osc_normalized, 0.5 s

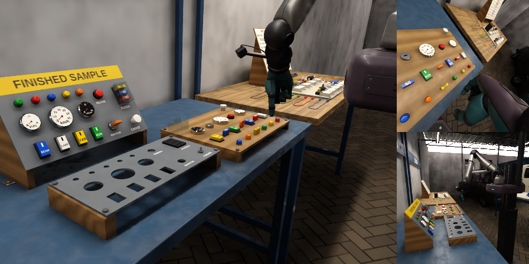R 390 -196 92, -12 12 -99, 30 -94 -15, 22, tips 15 21 124, 15 72 125, 6 43 75, -10 40 66, -22 39 60. Base. Camera 58 682 335, 53 -78 -33, -82 -57 4

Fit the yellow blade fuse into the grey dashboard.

[0.181, -0.064, -0.011, -0.145, -0.097, -0.304, 0.54, 0.000, 0.000, 0.000, 0.000, 0.000, 0.000, 0.000, 0.000, 0.000, 0.000, 0.000, 0.000, 0.000, 0.000, 0.000, 0.000, 0.000, 0.000]
